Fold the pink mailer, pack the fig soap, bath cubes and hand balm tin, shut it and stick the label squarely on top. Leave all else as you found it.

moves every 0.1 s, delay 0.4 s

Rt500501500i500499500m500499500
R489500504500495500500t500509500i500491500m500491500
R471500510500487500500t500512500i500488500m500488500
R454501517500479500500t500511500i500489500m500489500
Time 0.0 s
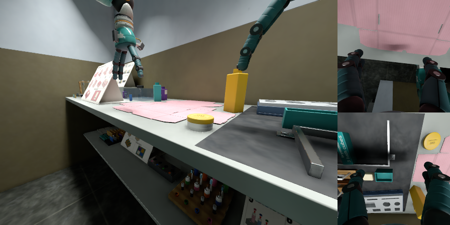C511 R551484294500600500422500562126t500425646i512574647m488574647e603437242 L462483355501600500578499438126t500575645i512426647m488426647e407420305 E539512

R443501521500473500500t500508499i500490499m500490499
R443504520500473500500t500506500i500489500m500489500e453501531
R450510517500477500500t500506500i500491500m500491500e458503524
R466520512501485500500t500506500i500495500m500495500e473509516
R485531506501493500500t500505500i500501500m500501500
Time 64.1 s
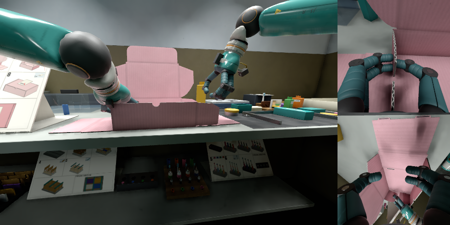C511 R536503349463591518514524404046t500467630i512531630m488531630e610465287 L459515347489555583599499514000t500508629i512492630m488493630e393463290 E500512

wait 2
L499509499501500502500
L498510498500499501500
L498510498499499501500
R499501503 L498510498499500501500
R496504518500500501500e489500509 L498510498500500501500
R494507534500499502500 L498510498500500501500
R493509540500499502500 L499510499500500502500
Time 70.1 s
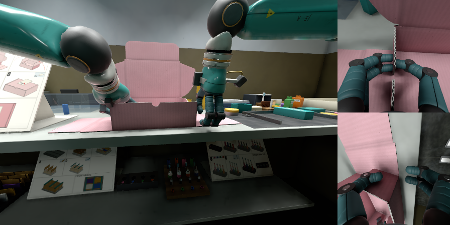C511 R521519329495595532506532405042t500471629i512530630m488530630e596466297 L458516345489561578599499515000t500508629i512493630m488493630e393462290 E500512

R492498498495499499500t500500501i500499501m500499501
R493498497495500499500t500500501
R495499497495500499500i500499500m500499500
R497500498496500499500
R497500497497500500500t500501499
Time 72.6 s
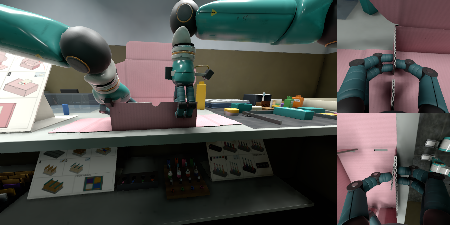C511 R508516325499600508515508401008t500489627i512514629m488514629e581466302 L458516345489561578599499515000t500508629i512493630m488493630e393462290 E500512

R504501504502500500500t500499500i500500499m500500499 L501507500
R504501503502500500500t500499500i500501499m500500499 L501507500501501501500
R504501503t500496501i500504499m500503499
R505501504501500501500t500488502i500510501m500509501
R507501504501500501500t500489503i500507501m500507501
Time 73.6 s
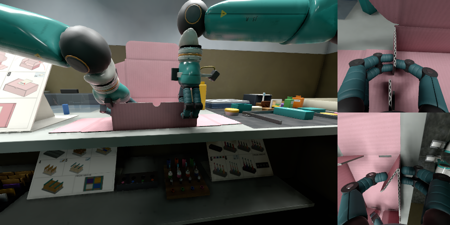C511 R513516328498599514514514402030t500476629i512523630m488523630e587466301 L459516345489561578599499514000t500508629i512493630m488493630e393462290 E500512

R538490494498503500500t500502500m500501500
R541490490492511501500
R538492488486519502500 L499507501501500501500
R532495488482523503500 L499506501501500499500
R527496490480525504500 L499506500502500497500
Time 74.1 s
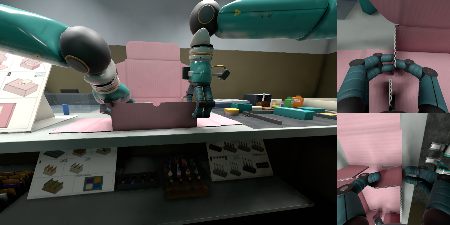C511 R524514328498599514513514402047t500467630i512530630m488531631e597463296 L459516345490561578599499514000t500508629i512493630m488493630e393462290 E500512

R524498491481525504500 L498505500502500496500
R523500492482526504500 L498505500502500495500
R522505494483527505500 L498504500502500495500
R519511496486526505500 L498504500502500496500
R513523498491520504500
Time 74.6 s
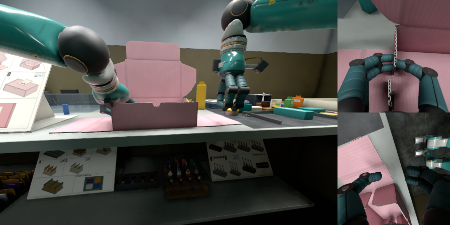C511 R542511322492599487475485404046t500467630i512531630m488531631e609462288 L459516345492561579599495514000t500508629i512493630m488493631e391463288 E500512

R508529500495513503500 L499504501501500499500
R503520500
hold
R500501501
hold
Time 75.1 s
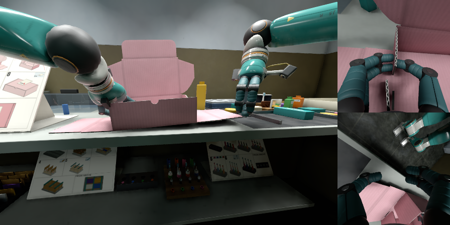C511 R551517318474592470441460430046t500467630i512531630m488531631e617467281 L458516345496561579598488514000t500508629i512494630m488493631e389463286 E500512

R500500503
R498500512 Li500511493m500513491
R496500521e486500514
R496500525
R496496523
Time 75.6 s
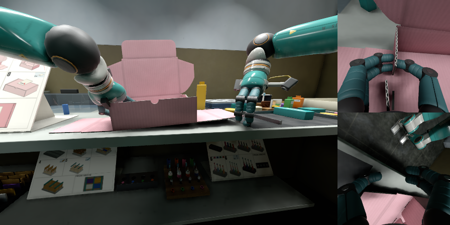C511 R551521319473591470439459432046t500468630i512531630m488531631e617468281 L458516345496561579598488514000t500508629i512494630m488493631e388463286 E500512

R494485514499500501500
R491474505 L500504501501500501500
R486467500502498499500 L500505501501500503500
R481466497505495497500 L501505501500500505500
R475468494507489494500t500501500 L501506501500500506500
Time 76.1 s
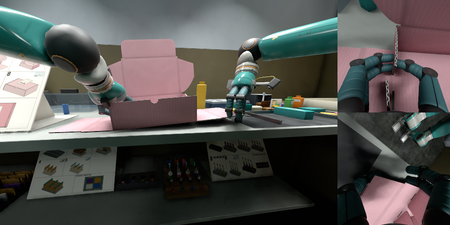C511 R549519329473591469439459432046t500468630i512531630m488531631e609467288 L458516345496561579598488514000t500508629i512494630m488493631e388463286 E500512

R472472492510484493500 L501507501500500506500
R469478492511481493500t500501499 L501507501500500506500
R468483492511479494500 L501507501500500506500
R467487492511477495500t500502499
R466492492511475496500
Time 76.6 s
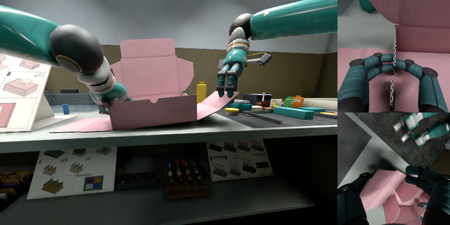C511 R540502328481595474446468423047t500467630i512531630m488531631e602459292 L458516345493561579599494514000t500508629i512493630m488493630e391463288 E500512

R467499493512473497500
R470505494512472499500
R479508496510472500500
R487510498507470501500
R493511501504469501500e501503500
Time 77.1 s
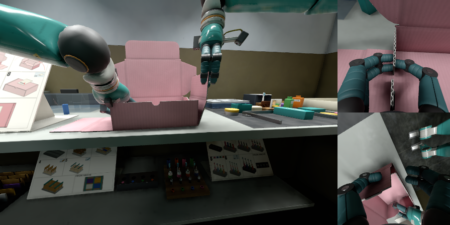C511 R523495324498600491482491402046t500468629i512531630m488531631e589454299 L459516345490561579599499513000t500508629i512493630m488493630e392463290 E500512

R498511504502469500500t500499501e501504500
R501509506501468499500
R502508507499468499500
R503506509498468498500t500498501
R503505510498470498500
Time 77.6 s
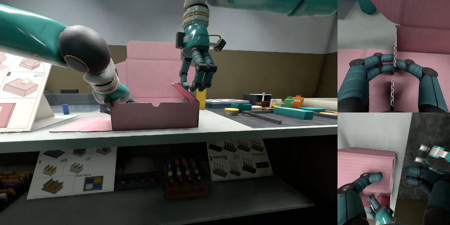C511 R515499323498600505537505407044t500469629i512531630m488531631e586456300 L459517345490561578599499513000t500508629i512493630m488493630e393463290 E500512

R503505509498474498500 L499507501501499501500
R502504507498480498500t500497502
R501503505499489499500
R500502502500497499500
R500501501
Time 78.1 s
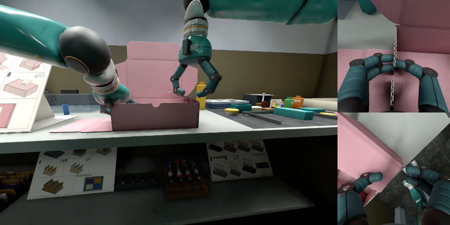C511 R516502327498600501582502443045t500469629i512531630m488531631e585459301 L459517345490561578599499513000t500508629i512493630m488493630e393463290 E500512

Rt500498501
R500501502500499500500
R501502505503492500500 L499507501500500501500
R501503509506484500500 L499508500499501501500
R501504512508477501500 L500509500499501501500
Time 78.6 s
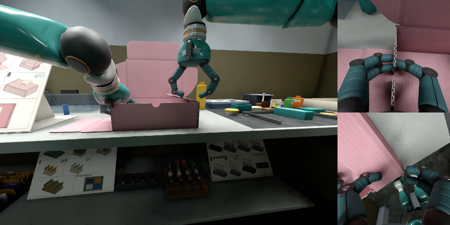C511 R516503328500600500589500455046t500468630i512531630m488531631e585459301 L459517345490561578599499514000t500508629i512493630m488493630e393463290 E500512

R501504514509474501500 L501509500498501501500
R501504516511474503500 L501509500497501501500
R499505516512478506500 L501509500498501501500
R498508515514488514500 L501508500499501501500
R497510515515497520500t500499501
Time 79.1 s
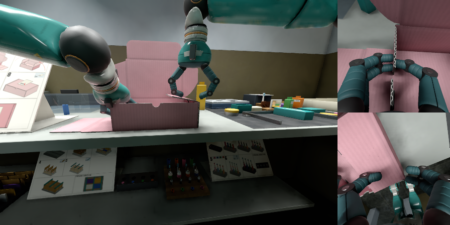C511 R517504332497600509598505481047t500467630i512531630m488531631e587460300 L459517345491563577599499513000t500508629i512493630m488493630e393463290 E500512

R497509513514501518500
R496508511513502512500
R496509511513503501500t500500501
R497511512512503490500
R497515510508502485500
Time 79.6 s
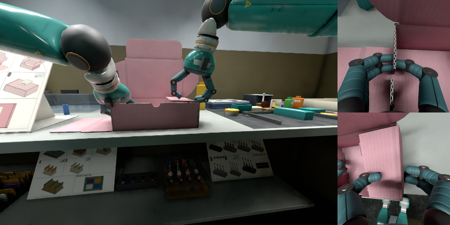C511 R515507341471591531596527510047t500467630i512531630m488531631e600468294 L459518344491565576599499512000t500508629i512493629m488493630e392462289 E500512

R498517508505502484500i500498500m500498500
R500517506503501484500t500503499i500497499m500497499
R503517505503500484500t500504499
R505513504503500486500t500504498m500498499
R505509503503501489500t500504499i500497500m500497500
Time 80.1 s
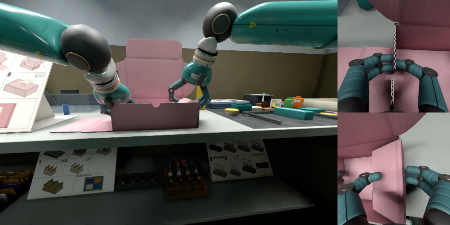C511 R513512346480585549598516512047t500466630i512531630m488531631e595470297 L459518344491565576599499512000t500508629i512493629m488493630e393462289 E500512

R505505503503501494500m500497500
R505503502502500499500t500503500 Li500511495m500513490
R506501502502500502500t500503500i500498500m500498500
R506500502502500503500i500498500m500498500
R505500502502500503500t500504499i500498500m500498500e510498496
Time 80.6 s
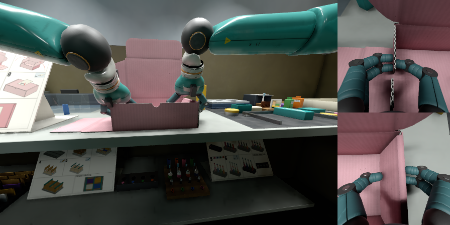C511 R515518348501584554599491511040t500470628i512527630m488527630e588470300 L459518344491565576599499512000t500508629i512493629m488493630e393462289 E500512

R504500502503500504500t500505499i500498500m500498500
R504500502503500504500t500506499i500497500m500497500
R504500502503500504500t500506498
Rt500507497i500497499m500497499
Rt500508497i500496499m500497499
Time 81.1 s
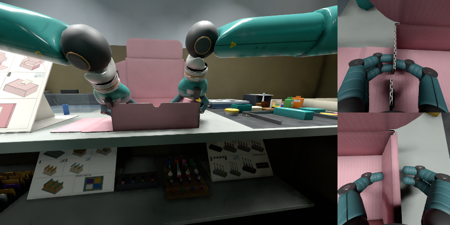C511 R518519349498582557599494512036t500471629i512524630m488524630e592470298 L460518344492565575599499511000t500508629i512493629m488493630e393462289 E500512

Rt500508498i500496499m500496499
Rt500508497i500496499m500496499
Rt500509497i500496499m500496499
Rt500510496i500496499m500496499
Rt500510496i500496499m500496499
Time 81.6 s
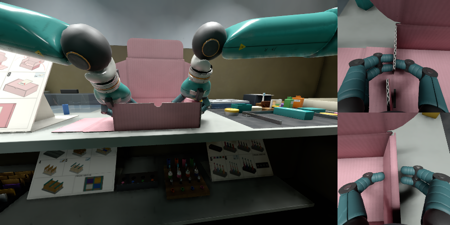C511 R518518349494580560599498512029t500474629i512520629m488520629e594470297 L460518344492565575599500511000t500508629i512493630m488493630e393462290 E500512

Rt500511496i500496500m500496500
Rt500511495i500495499m500496499
Rt500512495i500494499m500495499
Rt500513494i500494498m500494498
hold
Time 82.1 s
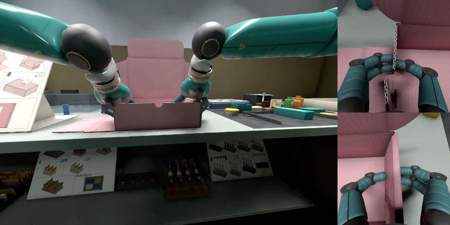C511 R518518349494580560599499512021t500477630i512516629m488515629e594470297 L460518344492565575599500511000t500508629i512493630m488493630e393462290 E500512

Rt500514493i500494497
Ri500493497m500494497
R502502501499500500500t500510495i500495498m500495498 Li500510496
R501503501496500501500t500503499i500498500m500499500
R498504500494500502500t500499500i500501500m500501500
R496505499493500502500t500497500i500502500m500502500
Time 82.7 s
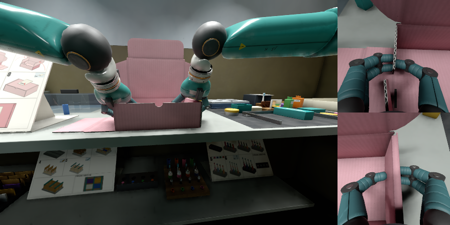C511 R518518349494580560599499512020t500478630i512515629m488515629e594470297 L460518344492565575599500511000t500508629i512493630m488493630e393462290 E500512

R494506497492500503500t500499500i500501500m500500499
R493504497492500503500t500498500i500501500m500501500
R493504497493499502500t500497500i500502500m500502500
R495502499497499499500i500502500
R497501500501499497500t500500499i500498499m500497499
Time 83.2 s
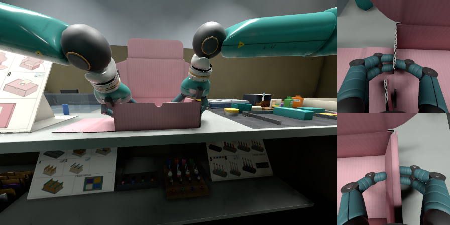C511 R517519349491584553599503512024t500476630i512517630m488517630e594471297 L460518344492565575599500511000t500508629i512493630m488493630e393462290 E500512

R499500500503500495500t500505499i500499500m500499500
R500500500503500494500t500509497i500497499m500497499
R500500501503500494500t500514495i500493497m500493497
R501499501503500495500t500516493i500488495m500488495
R502499501503500495500i500487494m500488495
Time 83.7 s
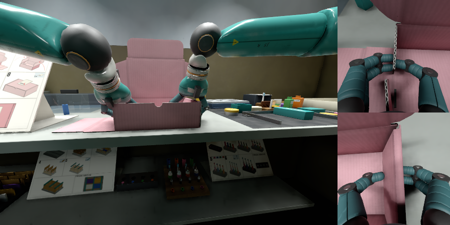C511 R516520348492587548599502512031t500473630i512521630m488521630e592470298 L460518344492565575599500511000t500508629i512493630m488493630e393462290 E500512

R502500502502500494500t500513494i500487494
R502500501501500496500t500513494i500487494m500489495
R501500501t500512495i500487494
Rm500490496
Rt500510496i500488494m500490496
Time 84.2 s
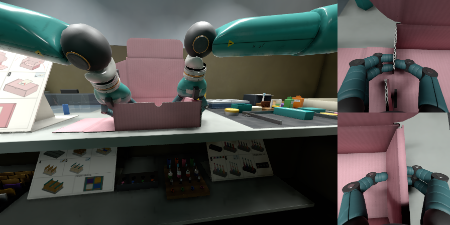C511 R517520348501585553599492512020t500481628i512518630m488518629e589469300 L460518344492565575599500511000t500508629i512493630m488493630e393462290 E500512

Rt500510496i500488494m500490496 Lm500514489
Ri500488494m500490496
R497499500t500509496i500488494m500490496
R498498501t500509496
R498498501i500487494m500490496
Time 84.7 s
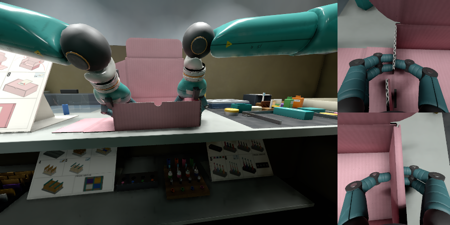C511 R518520349503585553599490511008t500488627i512513628m488513628e589469300 L460518344492565575599499511000t500508629i512493630m488493630e392462289 E500512

Rm500489496
Rt500510495m500489495
hold
R498500501502500500500
R498500502506499501500t500508496i500489494m500492496
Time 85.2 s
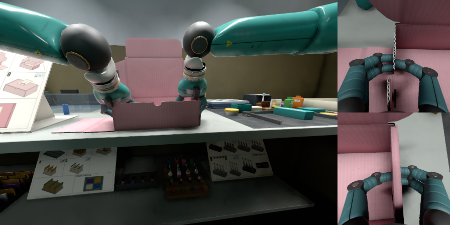C511 R518519349503585553599489511005t500489628i512511629m488511629e589469300 L460518344492565575599499511000t500508629i512493630m488493630e392462289 E500512

R499500503511498502500t500507497i500490494
R500500503513498502500m500493496
R501500504513498502500t500506497i500491494m500494497
R501499504514498502500
R501500503513498502500m500495498
R501501502509499502500i500492495
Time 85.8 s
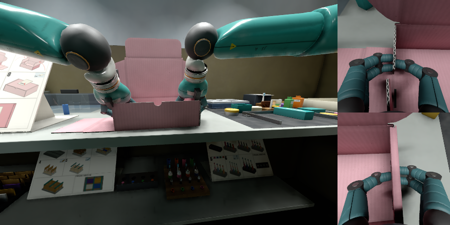C511 R518519349500578562599490512005t500489629i512511630m488510629e592470298 L460518344492565575599499511000t500508629i512493630m488493630e392462289 E500512

hold
hold
R502506501t500504497i500494496m500497498
R502508501t500501499i500498499m500499499
R502510501t500499500i500501500m500501500
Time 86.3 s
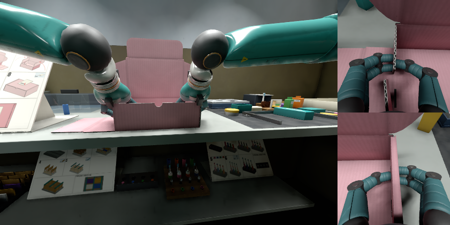C511 R518518351497568573599491512005t500488630i512511630m488510629e594472297 L460518344492565575599500511000t500508629i512493630m488493630e393462290 E500512

R503512500505498500500t500498500i500502500m500502500
R503514500t500496500i500503500m500503500
R504516500505499501500t500495500i500504500m500505500
R504518500t500489500i500512500m500513501
R505519500t500491500m500510501
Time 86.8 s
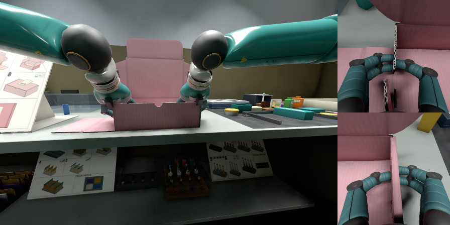C511 R518518351497568573599491512008t500487630i512512630m488511629e594472298 L460518344492565575599500511000t500508629i512493630m488493630e393462290 E500512

R505519500505499500500t500494500i500507501m500507501
R505519501
hold
hold
hold
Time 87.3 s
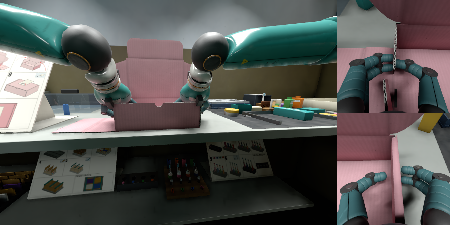C511 R518518351496568573599492513030t500476630i512524630m488523630e594473298 L460518344492565575599500511000t500508629i512493630m488493630e393462290 E500512

R504507502502500502500t500506500i500495500m500496501e506501497
R503498503497500503500t500507500
R501493504493500504500i500495500m500495500
R499493502490499505500t500500499i500499499m500499499
R499496501493499504500t500504497i500495497m500495497
R499499501t500498499i500498499m500498499
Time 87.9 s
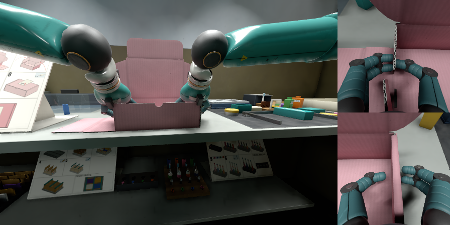C511 R519518351496572569599494512025t500479630i512521631m488521631e594471297 L460518344492565575599500511000t500508629i512493630m488493630e393462289 E500512

Rt500503498i500495498m500495498
Rt500501502i500499502m500499502
Rt500503502i500497502m500497502
Rt500503502i500497502m500497502
Rt500504500i500495500m500495500
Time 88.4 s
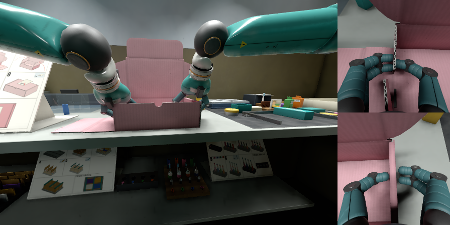C511 R518516351492579561599500514018t500482628i512516629m488516629e595469297 L460518344492565575599500511000t500508629i512493630m488493630e393462289 E500512

Rt500504500i500495500m500494500
Rt500504500i500495500m500495500
Rt500501499i500498499m500498499
Rt500506495i500494496m500494496
Rt500512491i500490493m500490493
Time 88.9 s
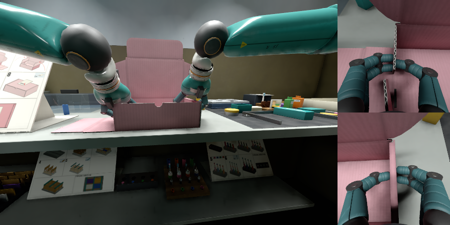C511 R518516351492579561599500514008t500486630i512512631m488511631e595469297 L460518344492565575599500511000t500508629i512493630m488493630e393462289 E500512

Rt500513491i500489493m500489493
R499501500t500513492i500488494m500488494
R499503500 Lt500487492i500509497m500514488
R500506500m500488493
hold
hold
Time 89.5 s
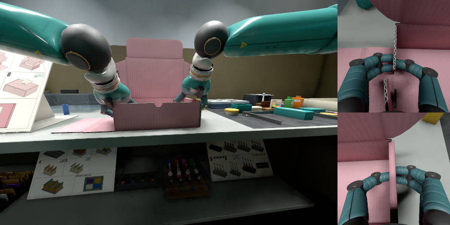C511 R518517351492579561599500514004t500489628i512510630m488510630e595469297 L460518344492565575599500511000t500508629i512493630m488493630e392462289 E500512

L502507502t500493496i500505498m500508494
L506507503501499501500t500500501i500501500m500501500
R499506500499500500500 L509507503501498501500t500502500i500499500m500498500e511502509
L508504503t500503500i500498500m500497500
L505488500501499501500t500503499i500497499m500496500
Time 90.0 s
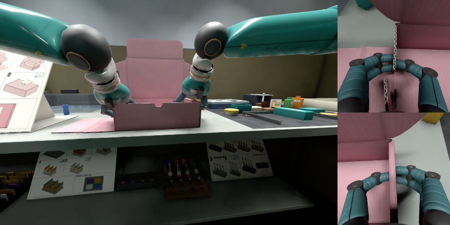C511 R518517352492578562599500514004t500489628i512510630m488510630e595469297 L460518344492565575599500511000t500508629i512493630m488493630e393462290 E500512

L502470497501499500500t500507499i500493499m500492500
L498460493499495498500t500515501i500483499m500484500
L495465489496490495500t500519500i500482500m500483500
L492481485492484490500i500486500m500485500
R501505500 L489496483489478487500t500508500m500491500
